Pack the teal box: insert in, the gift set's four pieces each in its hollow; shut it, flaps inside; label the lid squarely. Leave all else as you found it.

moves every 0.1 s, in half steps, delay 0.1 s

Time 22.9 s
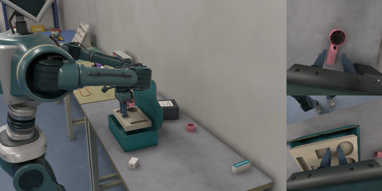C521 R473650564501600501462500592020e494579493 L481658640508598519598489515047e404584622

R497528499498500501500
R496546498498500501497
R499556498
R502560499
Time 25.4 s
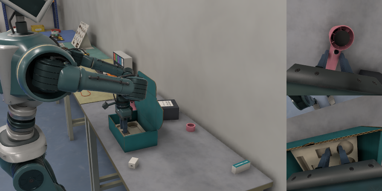C521 R473671564500600500462500592028e490590495 L482671640509598519598488515034e407591617

R500496500 L500498500
R500484500 L498486497500500500495
R500472500 L493468492500500500504
R500464500 L484452477499498498500
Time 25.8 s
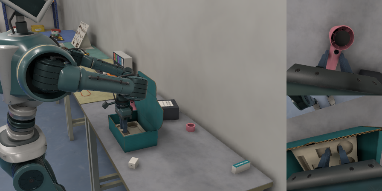C521 R473668564500600500461500592028e491588494 L481669639509598519598488515033e406589619

R501462497 L471444457497496499500
R502460487 L460444438495494499500
R507458473 L454450425495492499500e453472531
R512462451500504500500 L459456417493492500500e464476522
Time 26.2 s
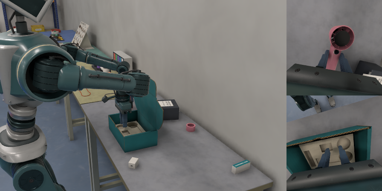C521 R473660562500600500461500592028e494583491 L474658629510598517597487519033e396583627

R518468429500512500506 L467460410492492498500e479486512
R521476415500522500500 L486464408492492498500e501490502
R521482408500530500505 L503468405493492500500
R521488403498534501500 L520474401495492499500
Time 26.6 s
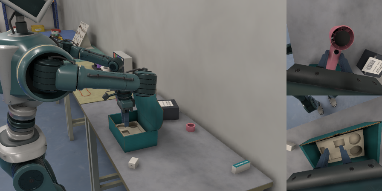C521 R477653546501600500473500596038e500579473 L469649609511599513596486525033e395581627

R523490402498536501505 L532478401493492497500
R522494400500536500500 L538480400493494497500
R521500403500534500504 L540484403495494499500
R521512403498536501500 L543492404493492497500e564504455
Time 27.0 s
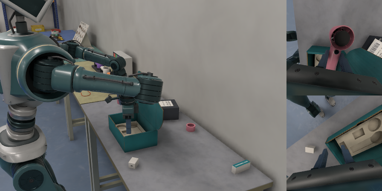C521 R482651524500600501500499600047e501577450 L476645588512599509594486531033e408582620

R520522406498536501504 L542502411493492497500e558506453
R517528415498532501500 L537516426496494498500e548512455
R515530428500528500500 L532530441
R512526446499522498500 L528550457499498498500
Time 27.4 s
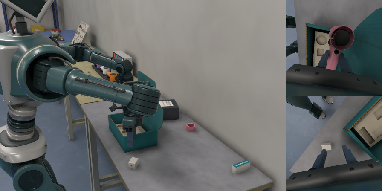C521 R486656505500600500525500597051e495578431 L485647570513599506592486536033e419585610

R506518464499514498500 L521562469
R504508484500508500500 L513554483
L506538494
R500500500 L502520499
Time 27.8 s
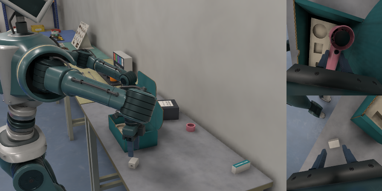C521 R487660498500600500535500594051e493578427 L489658564513599506592486537033e422591604

L500506500
hold
hold
hold
L500502500499502498500
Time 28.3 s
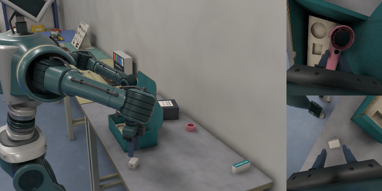C521 R487660498500600500535500594051e493578427 L489660564513599506592485537033e422591603

L502506499498502497500
L501508497
L501508497499500498500
L502508499
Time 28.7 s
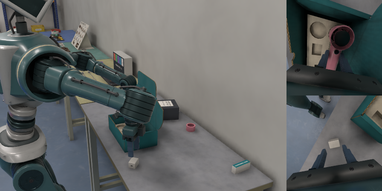C521 R487660498500600500535500594051e493578427 L489661563515599505592484536033e421592604

L501510502
L500510500
L500508500
L500508500
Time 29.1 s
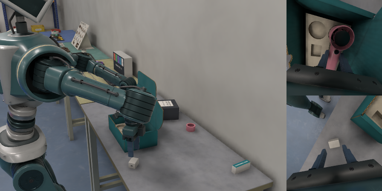C521 R487660498500600500535500594051e493578427 L489664563515599505592484536033e421594603

L500510500
L500510500
L499508498
L499508498
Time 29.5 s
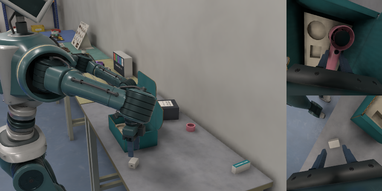C521 R487660498500600500535500594051e493578427 L489666563515599505592484536033e421595602

L500510500
L500508500
hold
L500500500
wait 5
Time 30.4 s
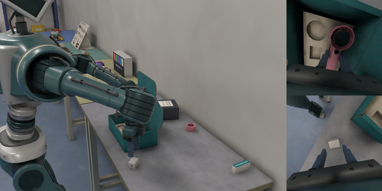C521 R487660498500600500535500594051e493578427 L489667563515599505592484536033e421595602

R500512500 L500498500499500498510
R498526501 L500498500499500498508
R498532501 L500498500
R497534499 L500498500
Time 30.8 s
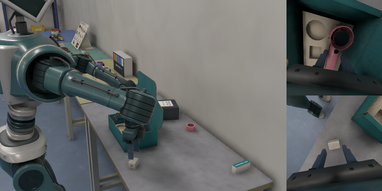C521 R487663498500600500535500594051e494579428 L489667563516599504592484536041e421595603

R500532500
R500528500500500500496 L500498500
R500526500
R500522500500500500496
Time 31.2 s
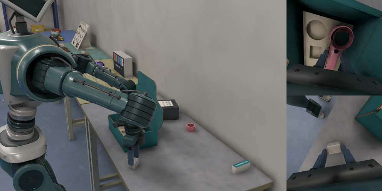C521 R487671498500600500535500594047e494583430 L489667563516599504592484536041e421595603

R500514500
R500504500500500500496
hold
hold
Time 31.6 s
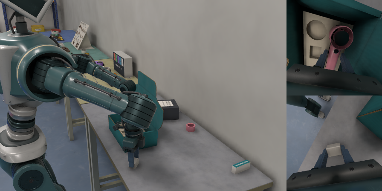C521 R487672498500600500535500594042e494584430 L489667563516599504592484536041e421595603

R501484502 L500486500
R500468507500500500496 L500470500
R496452521500494500500 L500462500
R495440534500484500500 L497462502
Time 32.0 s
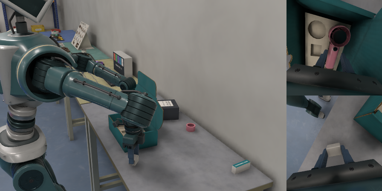C521 R487666500500600500533500594041e494582431 L489661563516599504592483536041e421593604

R493432551500474500500 L493456511
R491432562500468500500 L484452524
R489442570500466500500e523478565 L471452545496498500500
R487452578500466500500e522480575 L463452562490498499496
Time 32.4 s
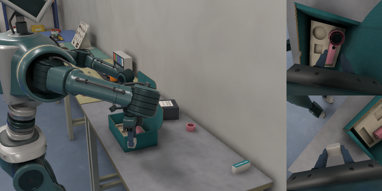C521 R485652513500600500511500599041e499577441 L485651569516599503591484537041e416588611

R486470585500466500500e518488587 L460456573482496497500
R484488589500464500500 L463460578474494495500
R481504593502464499500 L467462581469492495497
R481514593502466499500 L471464580469494495500
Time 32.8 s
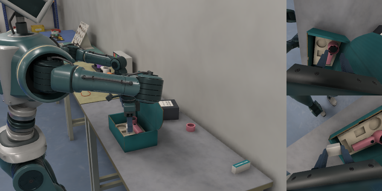C521 R481648532500600500484500599041e501576461 L477642585520597486589488544034e399586625

R484526589500466500500 L478464583471494494497e429486534
R485534584500468500500 L485464586471494494500
R485542572502482499500 L495462585470494493497
R489548558 L506464580470496493500
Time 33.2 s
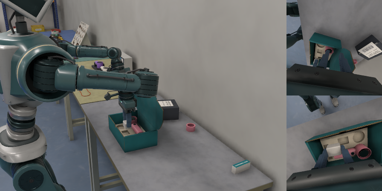C521 R477655551501600500463500593041e498581480 L474633604526590465587494550028e385584631

R492544537 L520464572472496492497
R497534518 L530468561474496492496
R501520506 L530476545482498494500
L522484529488498496500
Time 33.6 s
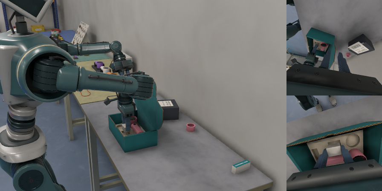C521 R476663556501600501463500593041e495585486 L478627617531581451585499552024e387584630

L511494514
hold
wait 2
R497502499 L500500500
R495504499499498503500
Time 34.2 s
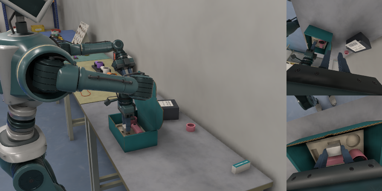C521 R476663556501600501464500593041e495586486 L481626619533579448585500553024e390584629

R493508500
R496510500
R498510501
R500510500
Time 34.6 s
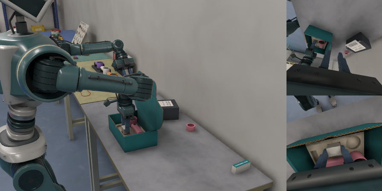C521 R475665556500600500463500593041e495587486 L481626619533579448585500553024e390584629

R500510500
R500510500
R498510501
R498512501
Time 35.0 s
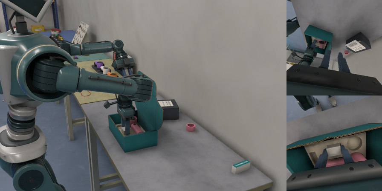C521 R475667556500600500463500593041e494588486 L481626619533579448585500553024e390584629

R500508500
hold
R500500500
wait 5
R500500500500500500510
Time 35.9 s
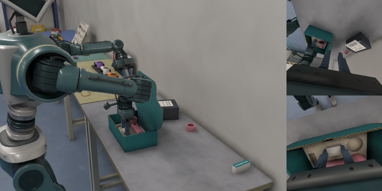C521 R475668556500600500463500593041e494588487 L481626619533579448585500553024e390584629

R500498500500500500507
hold
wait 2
R500498500
hold
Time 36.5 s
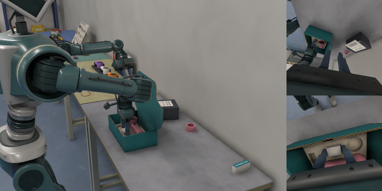C521 R475668556500600500463500593048e494588487 L481626619533579448585500553024e390584629

hold
R500490500
R500476500
R502464499
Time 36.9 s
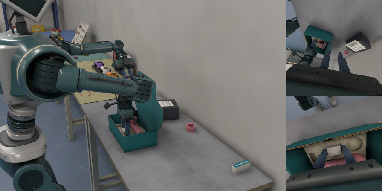C521 R475666556500600500463500593048e495587486 L481626619533579448585500553024e390584629

R502458499
R506458491
R515458482
R528464465
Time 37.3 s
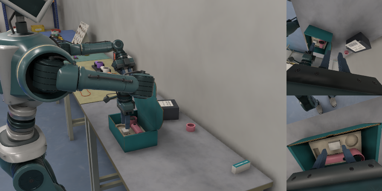C521 R476657555500600501463499593048e497582483 L481626620533579448585500553024e390584629

R543470444
R554478427501502497497
R559486420501506497500
R560492417501506497500
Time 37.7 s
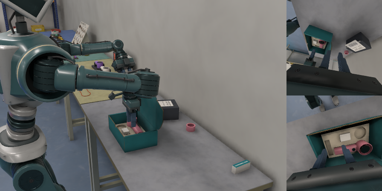C521 R486651542501600501464499593045e501577466 L481626619533579448585500553024e390584629

R561494416501506495500
R561494416501504495497
R561494416501504497500
R564496417500506496500
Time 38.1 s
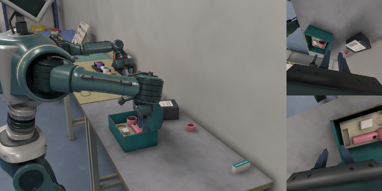C521 R500649523504600502468499595042e500575446 L481626619533579448585500553024e390584629

R562496418500506496500
R562496418500504496497
R562494418500504496500e477486435
R561494419500506496500e475486440
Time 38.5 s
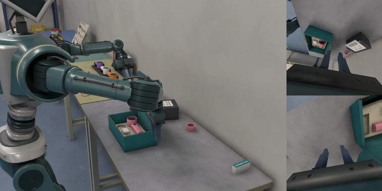C521 R512649507507600503471500596039e497573434 L481626619533579448585500553024e390584629

R555496425502506496500e476490449
R545498440501504497500
R531498458
R519498477499502498497
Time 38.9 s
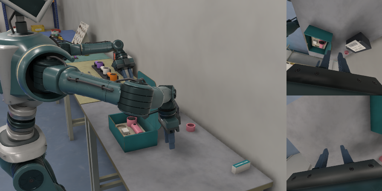C521 R525647490510599503475500597039e491571421 L481626619533579448585500553024e390584629

R508500490
hold
R500500500
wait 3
B501498502
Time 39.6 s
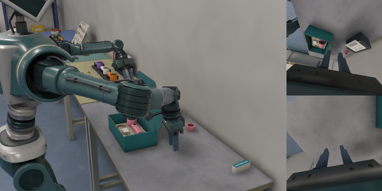C521 R527647488511599502475500597036e491570420 L481626619533579448585500553024e390584629

B502494508
B505487517
B507481525
B510476531
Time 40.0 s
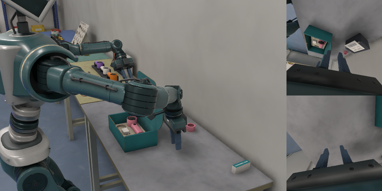C521 R531647491511599503471500596036e499570422 L479626621535579450582500557024e388584626

B512472537
B513468541
B513466544
B513467543
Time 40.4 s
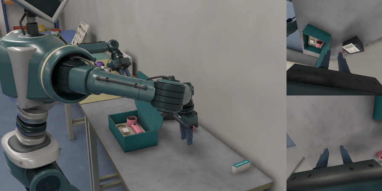C521 R544647501510599504459500591036e520570429 L476626623541579454575500566024e385584617

B513469541
B512471538
B510475533
B508480526
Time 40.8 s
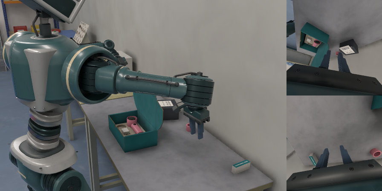C521 R554647512509599505449500586036e539570437 L473626625546579460566500575024e383584608

B506486518
B503493510
hold
hold
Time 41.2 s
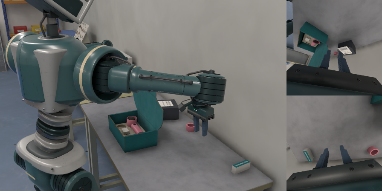C521 R558648516509599506446500584036e545570440 L472626626547579461564500577024e383584606

hold
hold
hold
hold
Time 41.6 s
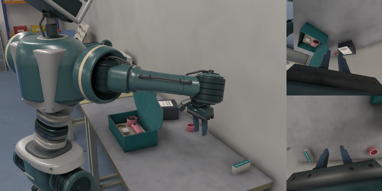C521 R557647516509599506446500584036e544570440 L472626626547579461564500577024e383584606

R511504491 L497494511
R524508481502502499500 L493488523
R540512469 L488480535
R552516459501502497497 L488476542
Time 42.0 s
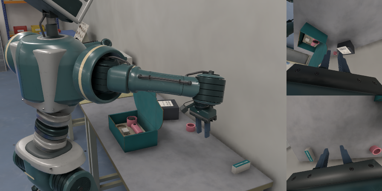C521 R562649512510599506447500585036e544571437 L470623630547579461564500577024e384583606

R565522449501504497500 L488480538
R573524442502506496500 L492486528
R574524441502504496500 L497492514
R574524441502504496500
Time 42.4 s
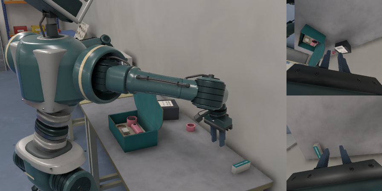C521 R575653501512599507449500586033e542571433 L468620637547579461564500577024e387581607

R567522448502504496500 L500500500500500500500
R558518453502504496497
R542514465
R529510478
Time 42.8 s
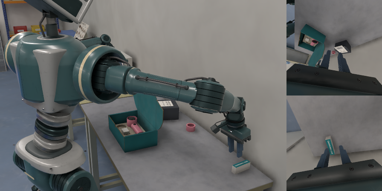C521 R590658490515599509452500587030e541573429 L468619637547579461564500577024e388580607

R514506489
R505502497499502498500
hold
hold
